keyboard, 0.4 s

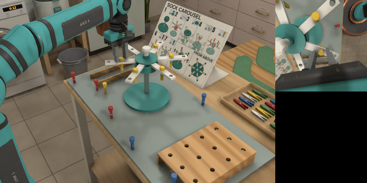R -81 580 984, 0 100 0, -76 0 -65, 31. Camera 807, -2 61 79, 100 3 0

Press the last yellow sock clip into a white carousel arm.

> a7 r21 w5 e2
